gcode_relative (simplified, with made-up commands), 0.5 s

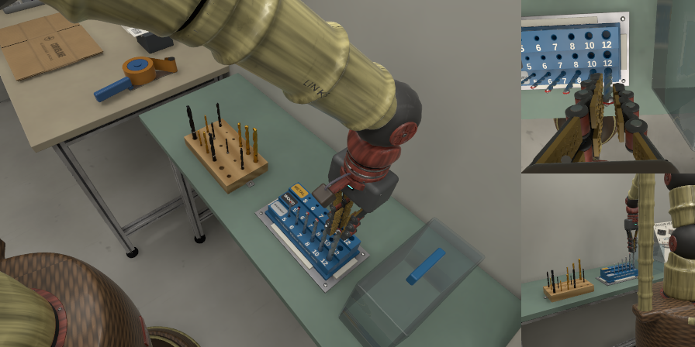R 625 -44 1029, -1 0 -100, 23 -97 0, 11. Camera 360 -275 1576, 25 59 -77, 92 -40 -1

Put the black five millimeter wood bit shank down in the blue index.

G91 G1 X-0.5 Y-0.1 Z0.0 A0.0 B0.0 C0.0 S25.6
